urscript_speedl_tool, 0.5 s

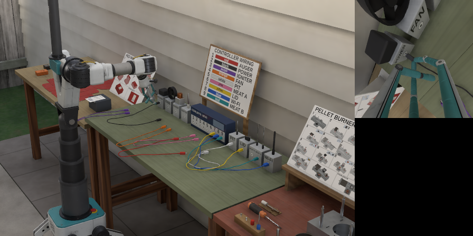R -148 1283 3217, 34 91 23, -75 41 -51, 31, tips 0 53 154, 6 3 199, -5 3 199. Base. Camera 1330, 0 40 92, 100 0 0

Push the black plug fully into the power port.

speedl(in_tool([0.001, -0.019, 0.005, 0.00, 0.00, 0.00]), a=5)
rq_move(220)
set_thumb([0.000, 0.000, 0.000])
set_index([0.020, 0.005, 0.010])
set_middle([-0.024, 0.003, 0.010])
set_base([0.000, 0.000, 0.000])
